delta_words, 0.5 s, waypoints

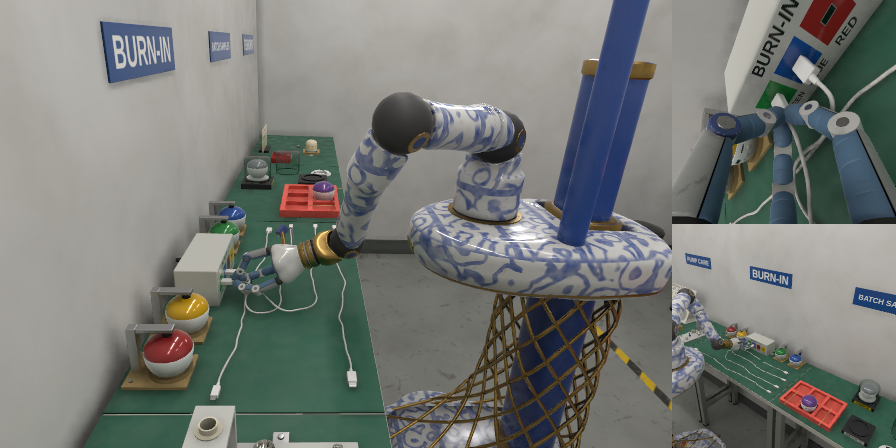R -193 487 874, -92 38 -4, 38 93 1, 0, tips 0 -6 144, 8 4 144, -9 4 144. Base. Camera 535, 1 37 93, 100 -4 0

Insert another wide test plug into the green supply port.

R left 3 tipaway 0 close 1t500498501i497499499m503499500 B500500500
